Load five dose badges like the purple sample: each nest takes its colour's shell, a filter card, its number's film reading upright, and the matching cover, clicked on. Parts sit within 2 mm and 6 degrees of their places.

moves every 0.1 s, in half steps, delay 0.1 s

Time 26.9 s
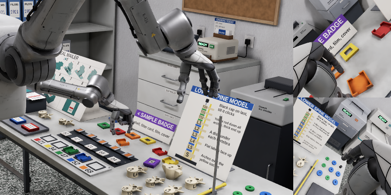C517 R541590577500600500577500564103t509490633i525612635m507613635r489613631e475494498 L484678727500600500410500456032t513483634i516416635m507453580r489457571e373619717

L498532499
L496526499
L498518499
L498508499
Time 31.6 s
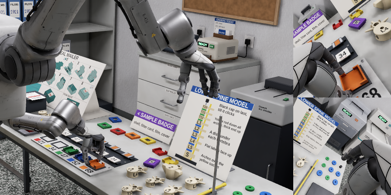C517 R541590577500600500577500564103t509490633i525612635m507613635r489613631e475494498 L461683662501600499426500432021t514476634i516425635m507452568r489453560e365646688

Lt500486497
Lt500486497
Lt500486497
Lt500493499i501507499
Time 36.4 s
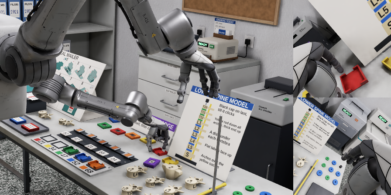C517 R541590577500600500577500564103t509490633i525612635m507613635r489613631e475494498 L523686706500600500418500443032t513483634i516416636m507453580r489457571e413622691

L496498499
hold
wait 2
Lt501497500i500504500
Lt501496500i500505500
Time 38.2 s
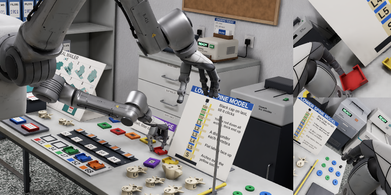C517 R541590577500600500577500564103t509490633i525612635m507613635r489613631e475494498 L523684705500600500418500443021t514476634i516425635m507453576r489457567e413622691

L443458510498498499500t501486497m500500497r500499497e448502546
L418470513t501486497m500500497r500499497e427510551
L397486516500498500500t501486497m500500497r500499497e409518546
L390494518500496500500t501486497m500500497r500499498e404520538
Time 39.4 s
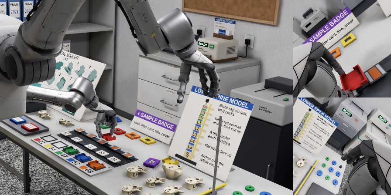C517 R541590577500600500577500564103t509490633i525612635m507613635r489613631e475494498 L466676715501600499422501438021t514476634i517425635m507452568r489454561e357627712

L390502518t501486497
L388502517499496502500t501486497
L388500517499496502500t501486497
L390500518t501486497
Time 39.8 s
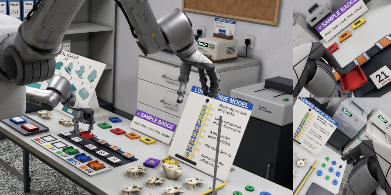C517 R540590577500600500577500564103t509490633i525612635m507613635r489613631e476494498 L443676719501600500424501435021t514476634i517425635m507452568r489453561e334622712

L391500516498496499500t501486497
L393500516t501486497e406444489
L402502516500498500500t501486497e418442490
L414506512499498502500t500486497
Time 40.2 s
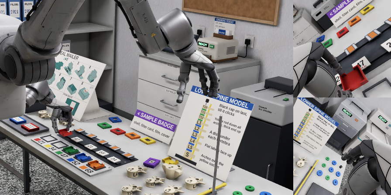C517 R540590577500600500577500564103t509490633i525612635m507613635r489613631e476494498 L420676723502600499426501433021t514476634i517425635m507452568r489453561e312612710

L435510507499498502500t500486497
L461514506t500486497
L481514504t500486497
Lt500486497
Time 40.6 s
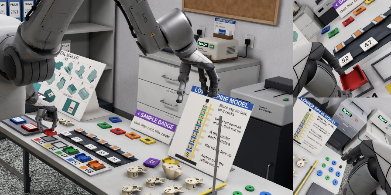C517 R540590577500600500577500564103t509490633i525612635m507613635r489613631e475494499 L406678725501600499426500432021t514476634i517425635m507452568r489453561e300604707

L499500497t500486497
L499498497t500486497
Lt500486497
Lt500486497
Lt500486497
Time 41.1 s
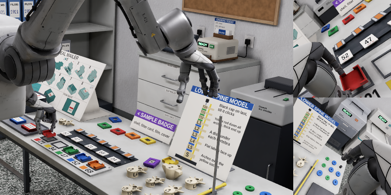C517 R540590577500600500577500564103t509490633i525612635m507613635r489613631e475494499 L405679725501600499426500432021t514476634i517425635m507452568r489453561e300605707

L501498498t500486497
Lt500486497
Lt500486497
Lt500486497
Lt500486497
Lt500486497
L501504498501498498500t500486497
L499512497503498499500t500486497
L499514497t500486497
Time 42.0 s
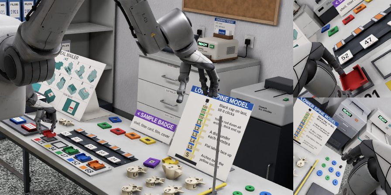C517 R540590577500600500577500564103t509490633i525612635m507613635r489613631e475494499 L405680725502600499427500432021t514476634i517425635m507452568r489453561e300605706

L498510499t500486497
L498510499t500486497
L498510499t500486497
Lt500486497
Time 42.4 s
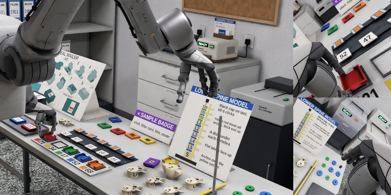C517 R540590577500600500577500564103t509490633i525612635m507613635r489613631e475494499 L405682725502600500427501432021t514476634i517425635m507452568r489453561e300608705

L499500497t500486497
Lt500486497
Lt500486497
Lt500489498i501511498
Lt500496499i500504499
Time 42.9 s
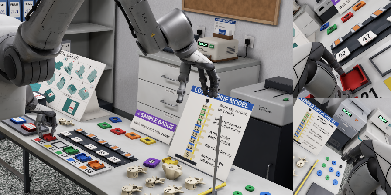C517 R540590577500600500577500564103t509490633i525612635m507613635r489613631e475494499 L405683725502600500427501432021t514476634i517425635m507452568r489453561e300609704

Lt500501500i500499500
hold
Li500499500
Lt500501500
Lt499503500i500497500
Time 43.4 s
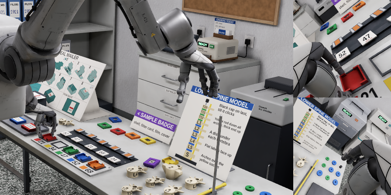C517 R540590577500600500577500564103t509490633i525612635m507613635r489613631e475494499 L405683725502600500427501432024t514478634i516423636m507452568r489453561e300609704

Lt499507500i501492500m500501504r500501503
Lt498509500i500489500m500502507r500502506
Lt499508500i500490500m500502508r500503507
Lm500500507r500502506
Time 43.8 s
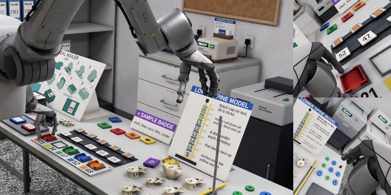C517 R540590577500600500577500564103t509490633i525612635m507613635r489613631e475494499 L405683725502600500427501432034t513484634i517416636m507453572r489455564e300609704

Lt500501500m499499505r500501504
Lr500500503
L498496499m500500502
L498492499
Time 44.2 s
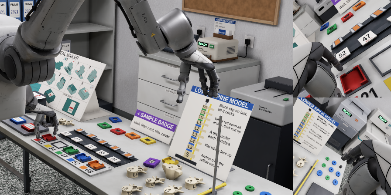C517 R540590577500600500577500564103t509490633i525612635m507613635r489613631e475494499 L405683725502600500427501432040t512488634i517410636m506453579r489457570e300609704

L498478499
L503462497
L518444492501504498500
L538434485502508501500
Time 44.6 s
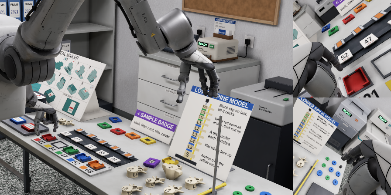C517 R540590577500600500577500564103t509490633i525612635m507613635r489613631e475494499 L405679725502600500427501432040t512488634i517410636m507453580r489457571e300606706

L566446474502516501500e551496539
L588466466502522501500
L599484461503528499500
L599494459504532500500
